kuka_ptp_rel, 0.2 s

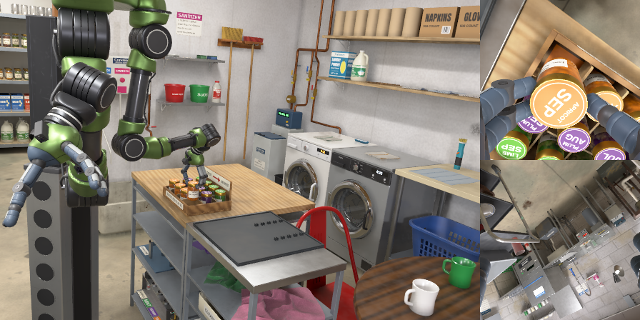R joints 59 12 135 -36 -111 -66, 287 -676 1304, 43 -70 -57, 88 19 43, 126, tips 0 -75 146, 12 74 147, -12 74 147. L joints 46 -17 116 -39 -111 -79, 207 442 982, 1 0 -100, -93 37 -1, 41, tips 0 29 145, 12 -29 146, -12 -28 146. Torso joints 814. Base. Camera 651 -1230 1549, -14 96 -25, 98 17 8

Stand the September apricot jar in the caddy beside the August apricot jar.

L: PTP_REL {A1 0.55, A2 0.65, A3 -4.68, A4 1.79, A5 1.06, A6 5.69}
L: GRIP(26.2)
